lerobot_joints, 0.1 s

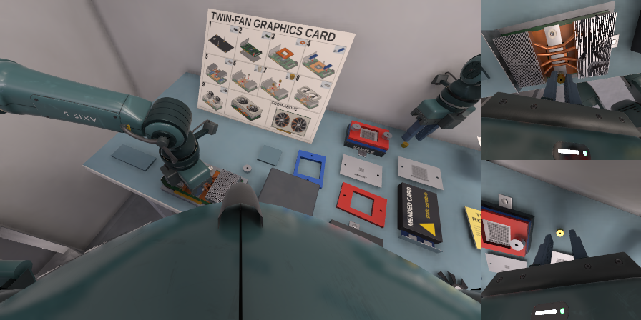R joints 71 64 -76 65 85 -82 -6, 498 -515 46, 2 1 -100, 10 -99 -1, 32. L joints 96 36 -111 127 -97 73 -137, 322 110 56, -1 0 -100, -74 -67 1, 15. Torso joints 361. Base. Head 0 54. Camera 102 0 477, 58 0 -81, 0 -100 0
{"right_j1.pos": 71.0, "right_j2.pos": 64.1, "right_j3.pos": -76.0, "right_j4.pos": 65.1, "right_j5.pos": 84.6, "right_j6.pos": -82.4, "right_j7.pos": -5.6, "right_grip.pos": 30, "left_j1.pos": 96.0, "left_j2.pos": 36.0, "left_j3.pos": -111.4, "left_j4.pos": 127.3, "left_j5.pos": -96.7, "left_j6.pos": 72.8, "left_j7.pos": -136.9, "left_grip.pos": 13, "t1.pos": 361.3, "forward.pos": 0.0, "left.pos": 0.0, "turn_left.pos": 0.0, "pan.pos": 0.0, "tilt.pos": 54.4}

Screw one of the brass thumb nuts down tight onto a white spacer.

{"right_j1.pos": 71.0, "right_j2.pos": 64.1, "right_j3.pos": -76.1, "right_j4.pos": 65.1, "right_j5.pos": 84.6, "right_j6.pos": -82.4, "right_j7.pos": -5.6, "right_grip.pos": 30, "left_j1.pos": 96.0, "left_j2.pos": 36.1, "left_j3.pos": -111.4, "left_j4.pos": 127.3, "left_j5.pos": -96.6, "left_j6.pos": 72.7, "left_j7.pos": -138.3, "left_grip.pos": 8, "t1.pos": 361.3, "forward.pos": 0.1, "left.pos": 0.0, "turn_left.pos": 0.0, "pan.pos": 0.0, "tilt.pos": 54.4}
